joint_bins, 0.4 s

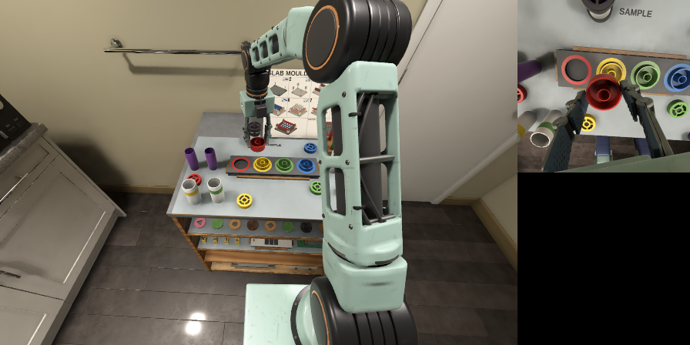R joints -5 38 16 82 -11 62 5, 574 151 173, -1 0 -100, 31 -95 0, 56. Torso joints 395. Base. Camera -4 136 686, 64 1 -77, 2 -100 0

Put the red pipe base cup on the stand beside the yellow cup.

105 154 125 114 122 117 149 99 128 128 128 128
